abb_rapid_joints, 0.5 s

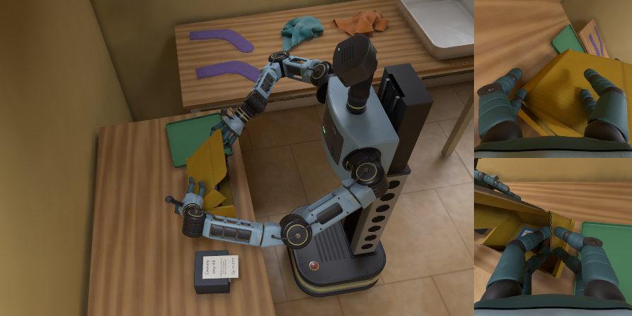R joints 45 60 -51 134 -148 56 -32, 519 -118 151, 78 39 -49, 35 -92 -16, 2, tips 19 -9 131, 19 9 130, -19 9 130, -19 -9 132. L joints 66 22 -43 51 -78 79 -108, 635 78 131, 9 -84 -53, -58 -48 66, 91, tips 18 54 131, 19 -54 131, -19 -53 132, -19 54 131. Torso joints 609. Base. Camera 521 911 1346, -5 -62 -78, -99 14 -5
T_ROB_R: MoveAbsJ [45.3,59.9,-51.4,134.4,-147.7,56.5,-32.1], vmax, fine, tool0;
T_ROB_R: g_MoveTo 2.2;
T_ROB_R: Set_thumb [18.7,-9.1,131.5];
T_ROB_R: Set_index [18.6,9.4,130.3];
T_ROB_R: Set_middle [-18.6,9.1,130.1];
T_ROB_R: Set_ring [-18.6,-9.4,131.8];
T_ROB_L: MoveAbsJ [65.6,22.0,-42.7,50.8,-77.9,79.0,-107.9], vmax, fine, tool0;
T_ROB_L: g_MoveTo 91.0;
T_ROB_L: Set_thumb [18.4,53.6,131.5];
T_ROB_L: Set_index [18.6,-53.6,131.4];
T_ROB_L: Set_middle [-18.6,-53.1,131.6];
T_ROB_L: Set_ring [-18.6,53.6,130.9];
Set_torso [609.1];
Set_base [0.0,0.0,0.0];

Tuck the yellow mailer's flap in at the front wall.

T_ROB_R: MoveAbsJ [64.2,46.9,-53.4,135.3,-121.1,90.3,-36.5], vmax, fine, tool0;
T_ROB_R: g_MoveTo 30.3;
T_ROB_R: Set_thumb [18.7,-23.8,130.7];
T_ROB_R: Set_index [18.6,22.9,131.4];
T_ROB_R: Set_middle [-18.6,23.3,130.5];
T_ROB_R: Set_ring [-18.6,-24.0,131.0];
T_ROB_L: MoveAbsJ [65.6,21.8,-42.7,50.4,-78.0,78.9,-108.2], vmax, fine, tool0;
T_ROB_L: Set_thumb [18.4,53.7,131.4];
T_ROB_L: Set_index [18.6,-54.1,131.1];
T_ROB_L: Set_middle [-18.6,-53.4,131.6];
T_ROB_L: Set_ring [-18.6,53.4,131.0];
Set_base [-0.2,0.2,0.0];
